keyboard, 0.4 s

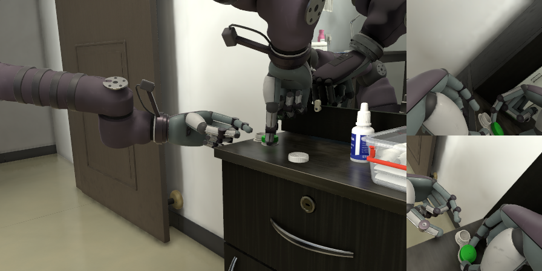R 118 150 665, -13 99 4, 31 0 95, 12, tips 14 23 139, 15 62 140, 7 38 66, -9 37 57, -23 36 52. L 66 151 712, 82 12 -56, -56 -1 -83, 18, tips 15 -18 139, 15 -65 141, 7 -35 80, -9 -32 70, -22 -32 63. Camera 789, -1 21 98, 100 4 0

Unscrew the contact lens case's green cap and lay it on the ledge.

R> d1 q16 x12 L> e2
